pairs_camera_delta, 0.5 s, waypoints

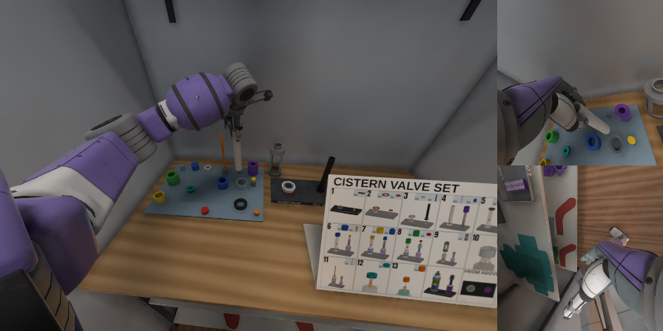R 121 586 321, -75 -30 59, 22 74 64, 96, tips 15 -12 123, 21 106 124, 4 106 125, -13 107 122. L -45 -109 609, 0 79 61, 36 57 -74, 20, tips 15 -31 124, 24 -65 125, 6 -65 126, -10 -43 56. Base. Head 35 37. Camera 1337, 0 -79 -61

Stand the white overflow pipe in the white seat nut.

R: position x=+0 y=+0 z=+0 thumb thumb_x=+0 thumb_y=+0 thumb_z=+0 index index_x=+0 index_y=+0 index_z=+0 middle middle_x=+0 middle_y=+0 middle_z=+0 ring ring_x=+0 ring_y=+0 ring_z=+0 | L: position x=+196 y=+36 z=-45 rotation rx=+0.0 ry=+6.4 rz=+4.9 grip=-15 thumb thumb_x=+2 thumb_y=-20 thumb_z=-7 index index_x=-1 index_y=+9 index_z=-2 middle middle_x=+0 middle_y=+10 middle_z=-4 ring ring_x=+0 ring_y=+0 ring_z=+0 | base forward=+0 left=+0 turn_left=+0.0
